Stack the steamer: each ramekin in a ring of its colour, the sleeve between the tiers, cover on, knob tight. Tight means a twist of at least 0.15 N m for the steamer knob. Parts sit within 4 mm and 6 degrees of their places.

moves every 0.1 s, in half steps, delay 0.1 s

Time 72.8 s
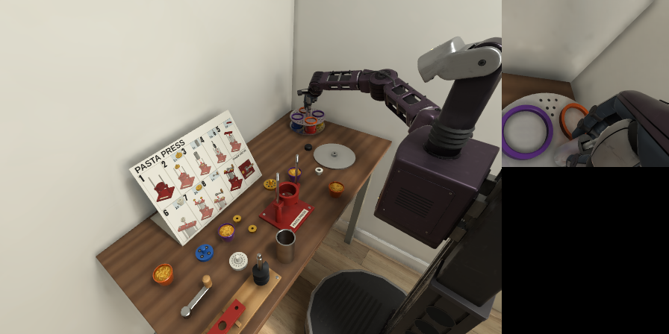C541 R560658540501600499495501600014t513525605i521551605m506552605r491536547l482535543e610602471

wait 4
R500498497t503519493i498494498m499491496
Rt501508498i499497499m499496498
Rt500499500i500501500m500501500
Rt500497500i500503500m501503500
Rt500496500i500504500m501505500
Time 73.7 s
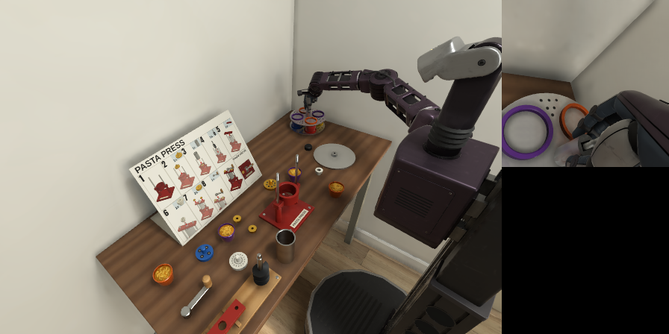C541 R560658540501600499495501600018t513523605i521552605m506553605r491536547l482535543e610602471

Rt500492500i500510500m500510500r500499503l500499503
Rt500494500i500508500m499508500
Rt500497500m499504500r500499506l500498505
Rr500499504l500499503
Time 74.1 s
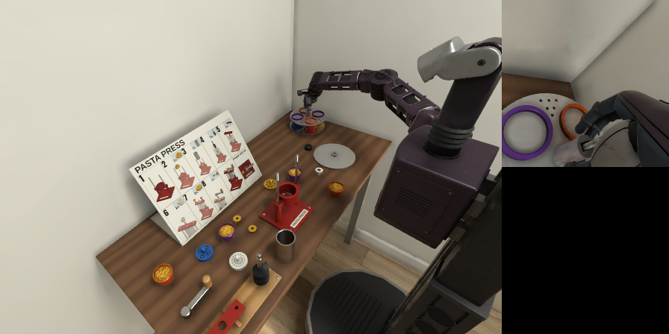C541 R560658540501600499495501600033t513516605i521561605m505562605r491535550l482534546e610602471

Ri499500500r500500503
Rr500500502l501500501
Rl501500501
Rr500500502l501500501
Rl500500501
Rl500500502
Rr500499501l500500501
R499480498
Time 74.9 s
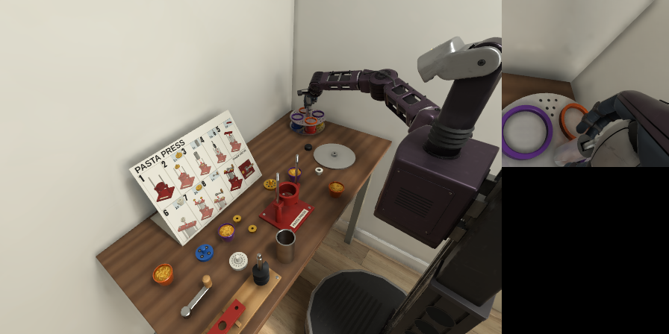C541 R560658540501600499495501600032t513517605i520561605m505562605r491534555l482533550e610602471

R499458496t500497500i500504500m500503500
R500436493t500485500i500516500m500515500
R500420487t500483500i500518500m500518500
R500430473500498500500i500513500
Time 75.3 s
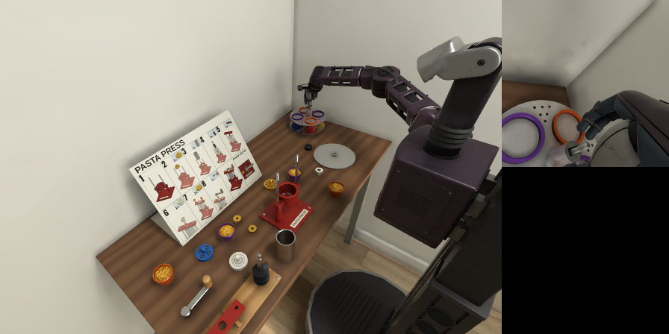C541 R560648539501600499495501600049t512509605i520571606m505570606r491533556l482533550e612596470

R499452456500494500500
R498466431500492500500e549464496
R496470408500488500500e558468494
R490476397500486500500e551478494
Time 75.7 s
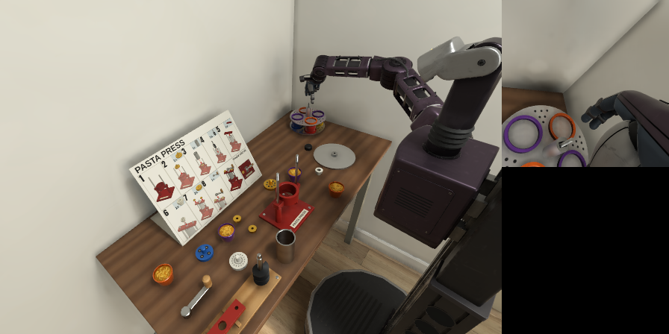C541 R559637525501600500488500599068t512499605i520579605m505580605r491533556l482533550e622589469

R483486400500486500500e534486495
R474498422498488501500e510490497
R469508448498492501500
R477508472
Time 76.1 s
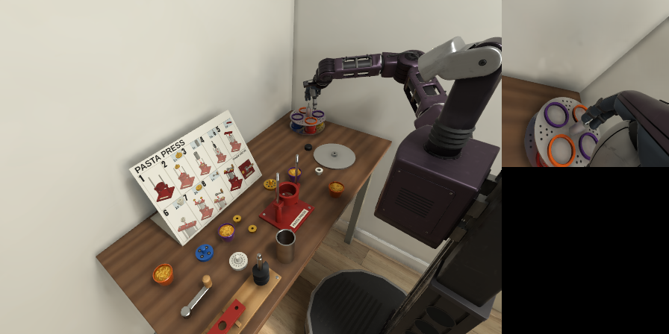C541 R555636509500600501481500598068t512499605i520579605m505580605r491533556l482533550e625587469

R490504490499498498500
hold
hold
hold
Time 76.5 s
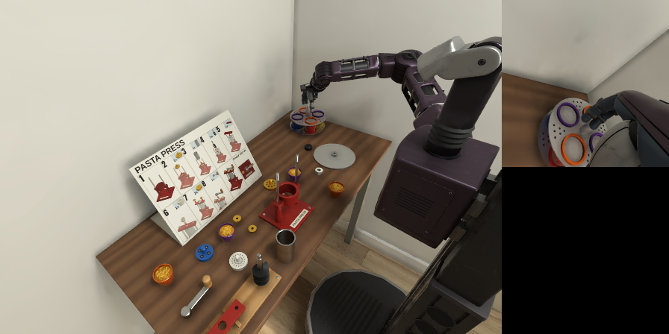C541 R553637508501600500479500598068t512499605i520579605m505580605r491533556l482533550e624587469

B499503505
B498510515
R498498494 B496518527
B494526539
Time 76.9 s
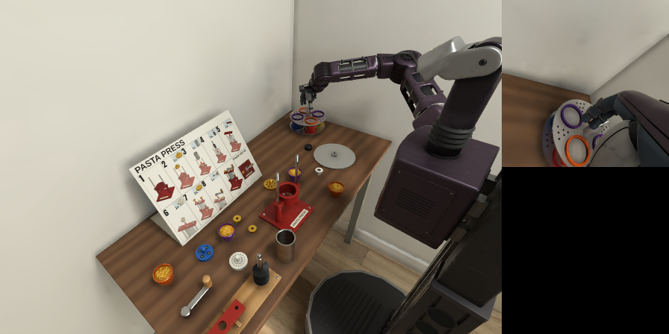C541 R548637504501600500477501597068t512499605i520579605m505580605r491533556l482533550e617587466

B492532550
B490538558
B489542565
B487546572
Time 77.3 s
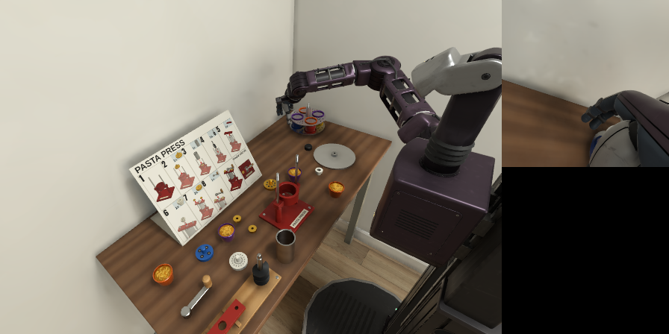C541 R512637475501600500459500591068t512499605i520579605m505580605r491533556l482533550e589587452

B486548575
B486550577
B487549576
B487547573
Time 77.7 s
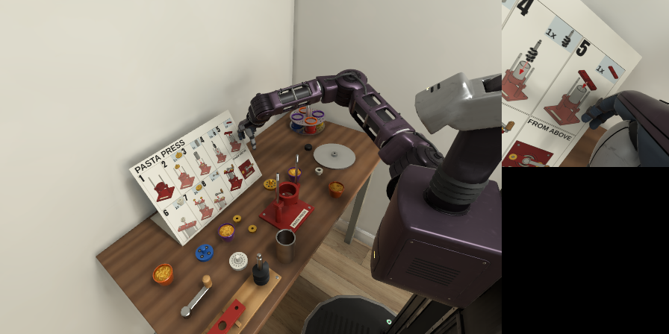C541 R480637436501600500441500581068t512499605i520579605m505580605r491533556l482533550e557587426

B488544568
B489539561
B491534554
B493528544
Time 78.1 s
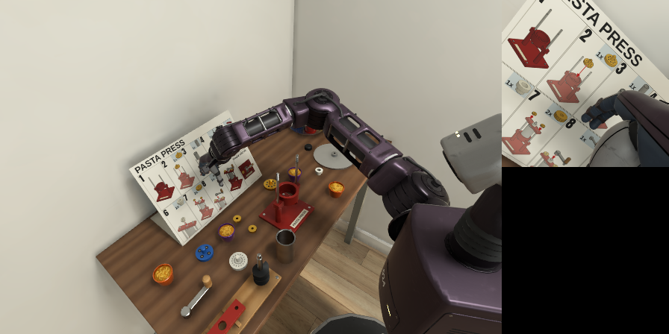C541 R457637393501600501426500568068t512499605i520579605m505580605r491533556l482533550e535587400

B495521532
B497513519
B499505508
hold
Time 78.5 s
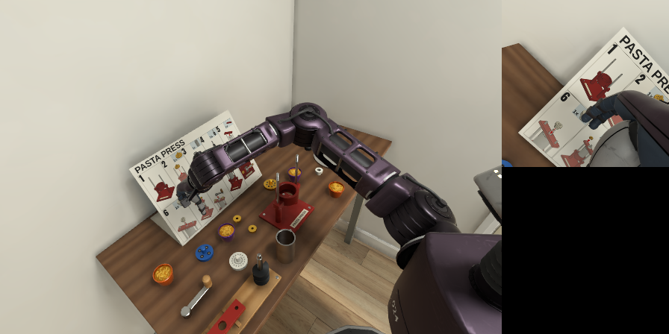C541 R450637372501600501421500561068t513499605i520579605m505580605r491533556l482533550e529587389

hold
R497506482500498500500 B500501500
R487516460500496500500
R472530443500494500500
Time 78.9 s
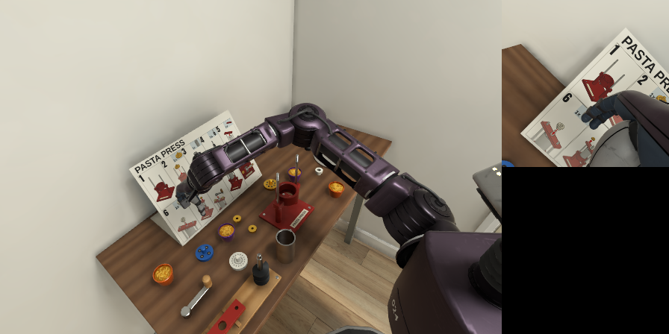C541 R449638371501600500420501560068t512499605i520579605m505580605r491533556l482533550e527587388

R461542439500494500500
R453552440500496503500
R447554443500496503500
R444554442500494500500e448528441
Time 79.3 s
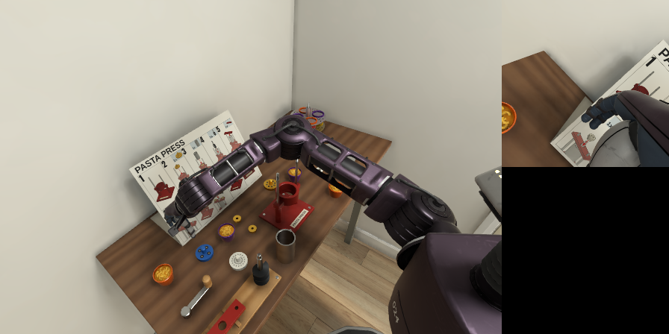C541 R440648358501600500418500557068t513499605i520579605m505580605r491533556l482533550e515592378

R444554442500494500500e448532434
R447552447500496503500e455538436
R452548453500496503500e461540439
R464536465
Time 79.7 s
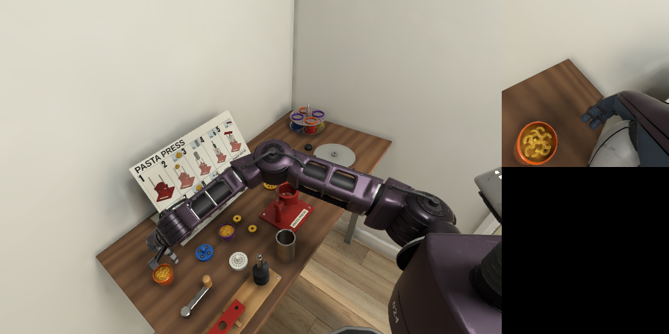C541 R427662345501600500416501554068t513499605i520579605m505580605r491533556l482533550e505600363

R476524478500498503500
R490512490
hold
hold
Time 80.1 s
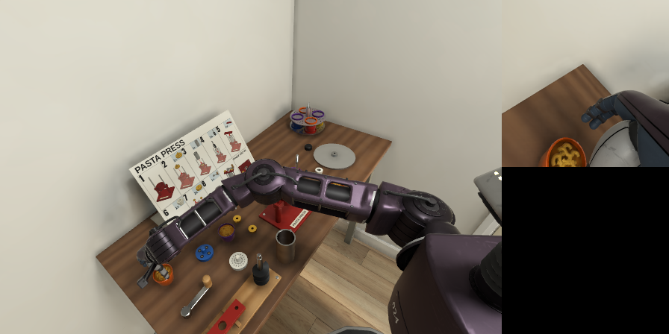C541 R423665343500600500415500553068t513499605i520579605m505580605r491533556l482533550e503603359

R507508502
R510520507
R509534508
R505544504t500505500i500494500m500494500
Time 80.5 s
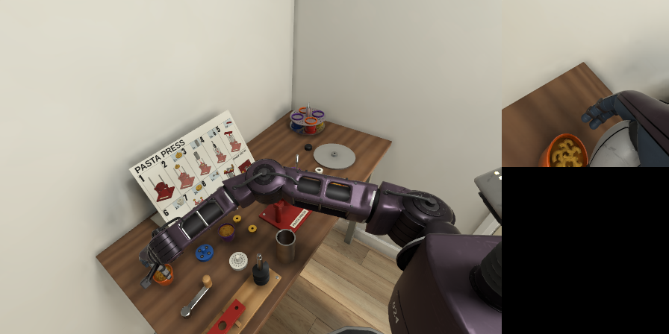C541 R424668344500600500415500553068t513499605i520579605m505580605r491533556l482533550e504606361

R503540500t500511500i500488500m500488500
R502528499i500488500m500488500
R503514498t500510500i500489500m500488500
Rt500499500i500500499m500499500
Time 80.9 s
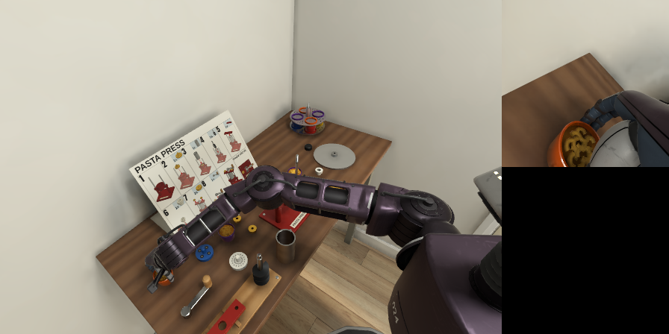C541 R425676344500600500415500553047t513508605i520568606m505568606r491533556l482533550e503610360

R502500499t500506500i500499500m500499500r500500499
Rt501514499i499496500m500497499r500500497l501500498
Rt501518498i499493500m500493498
Ri499492499
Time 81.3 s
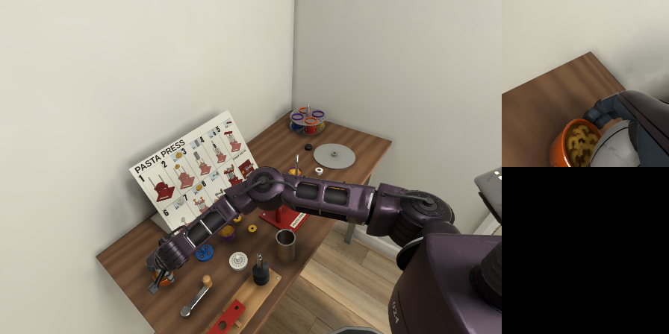C541 R425676344500600500415500553046t513510605i520568606m505568606r491533554l482533549e503610360

R502494499t501518497i499488498m500489497r500500498l501500498
R502476499m500489498r500500498
R503452498r500500498l500500498
R507422500t501519497i499490499m500491498r500500498l500500498e509448516
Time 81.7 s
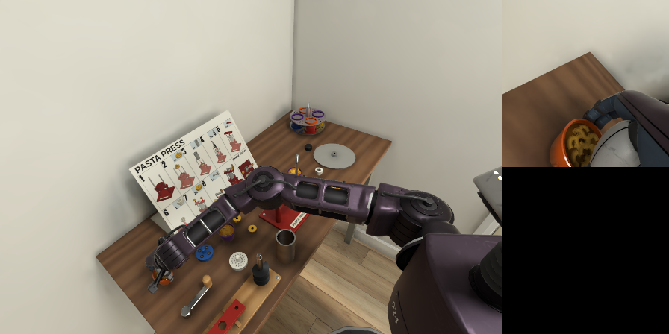C541 R425672344500600500415500553045t513509605i520567605m505567605r492533551l483533546e504607361

R512402503
R519398506r500500498l500501498
R525404514500498497500
R535416534
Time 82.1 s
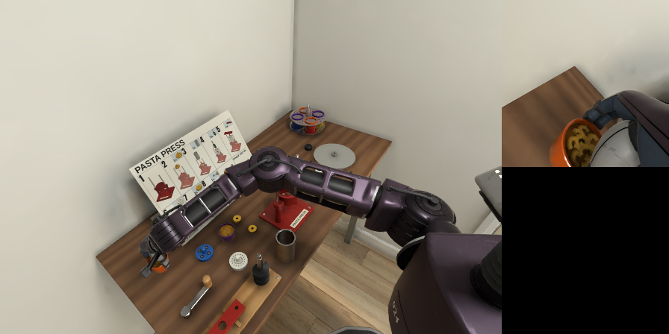C541 R428651346500600500415500553045t513509605i520567605m505567605r492533549l482534544e508595367

R547430555500498500500r500501499l500501499e549458561
R554444575500496500500e560466570
R558456584500496500500e567480572
R558466587500496500500e570492570
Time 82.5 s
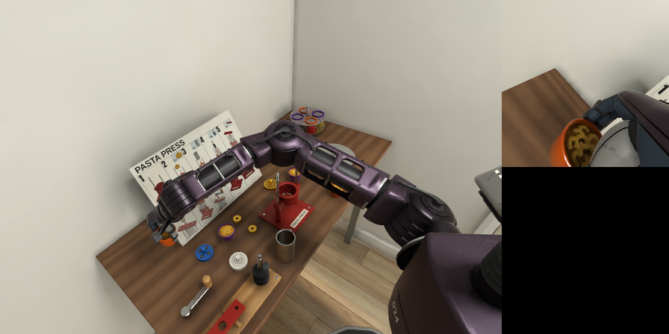C541 R439638362500600500414500551045t513509605i520567605m505567605r492534548l482535543e520588382

R556470588500496500500r500501499e570496563
R555474586502496499500
R556476588502496499500
R556478588500496500500
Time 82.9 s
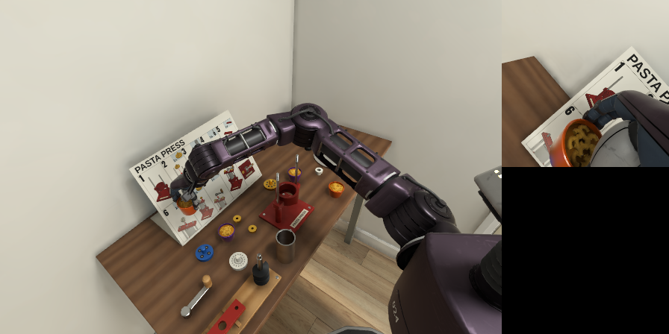C541 R451633382500600500412500548045t513509605i520567605m505567605r492535548l482535543e536588395

R556480591500496500500
R557482592500496500500
R556482591500496500500
R555482589502496499500
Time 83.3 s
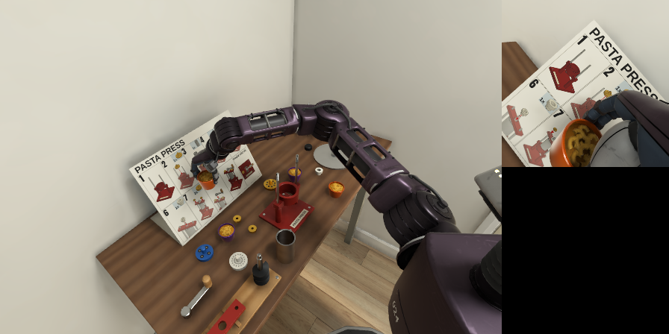C541 R462630400499600499411500545045t513509605i520567605m505567605r492535548l482535543e551593403

R556484591502496499500e553514517
R554486592500496500500
R554490592500496500500
R553492590502496499500
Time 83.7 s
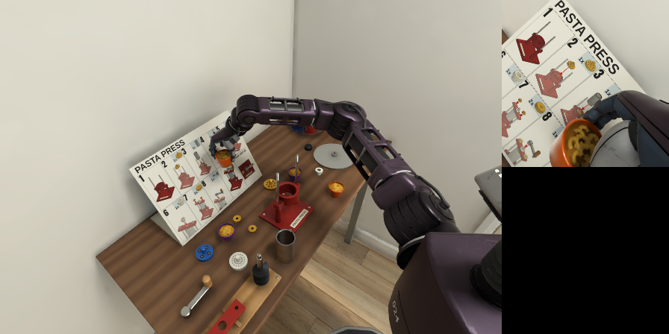C541 R475627423499600499409500542045t513510605i520567605m505567605r492535548l482535543e562597406

R549494586502496499500
R539498566
R527500542
R513498520
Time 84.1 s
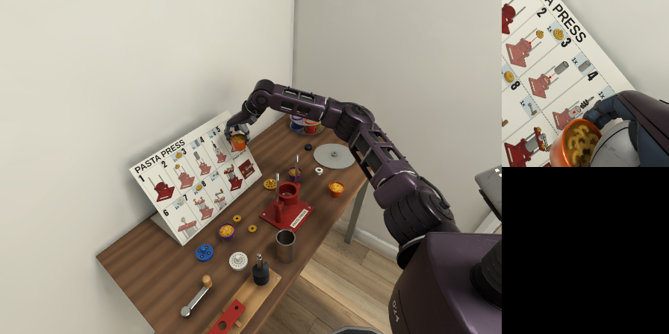C541 R483626438500600499408500540045t513510605i520567605m505567605r492535548l482535543e566599407

R504498505
hold
hold
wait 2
R498498497
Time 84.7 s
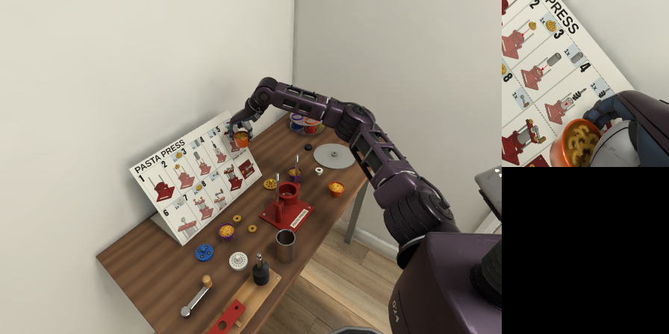C541 R484626439500600500408500540045t513510605i520567605m505567605r492535548l482535543e566599407

R498498497500498500500
hold
hold
B500499500
